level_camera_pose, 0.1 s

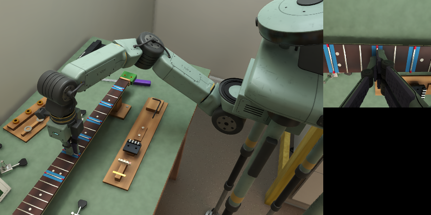R -205 735 533, 0 100 0, 34 0 94, 0. Base. Camera 1750, 6 71 70, 100 -9 0
R449684383500600500534500594000 B500500500

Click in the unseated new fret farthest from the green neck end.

R449682384500600500534500594000
